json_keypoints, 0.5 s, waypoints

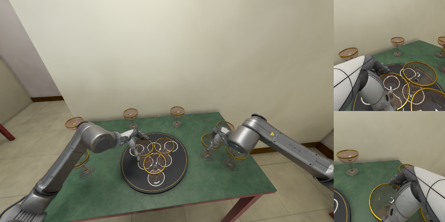R 614 -171 129, 18 41 -90, 92 -40 0, 89, tips 10 -1 135, 25 107 137, 6 103 135, -11 102 131. L 526 167 142, 0 -50 -87, -100 -1 1, 104, tips 9 10 133, 25 -111 135, 6 -113 136, -12 -113 131. Base. Camera 142 9 659, 80 9 -60, 11 -99 0
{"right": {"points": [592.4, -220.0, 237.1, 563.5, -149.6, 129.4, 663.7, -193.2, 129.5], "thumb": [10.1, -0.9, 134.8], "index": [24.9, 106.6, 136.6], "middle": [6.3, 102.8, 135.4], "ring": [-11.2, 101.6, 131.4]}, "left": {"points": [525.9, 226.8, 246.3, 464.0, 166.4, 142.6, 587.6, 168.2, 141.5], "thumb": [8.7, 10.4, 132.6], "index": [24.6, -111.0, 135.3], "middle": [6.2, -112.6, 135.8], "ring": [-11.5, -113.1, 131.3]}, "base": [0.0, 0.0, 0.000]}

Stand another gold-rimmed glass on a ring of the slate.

{"right": {"points": [609.8, -153.2, 269.9, 597.3, -83.9, 162.0, 677.5, -133.0, 162.1], "thumb": [9.4, 15.9, 136.3], "index": [24.1, 98.6, 138.6], "middle": [6.3, 92.6, 135.3], "ring": [-11.2, 101.8, 131.4]}, "left": {"points": [507.1, 269.8, 284.6, 454.6, 201.9, 180.3, 576.6, 222.4, 179.0], "thumb": [8.5, 10.6, 133.5], "index": [25.0, -111.8, 135.6], "middle": [6.2, -112.8, 135.7], "ring": [-11.5, -112.4, 131.3]}}
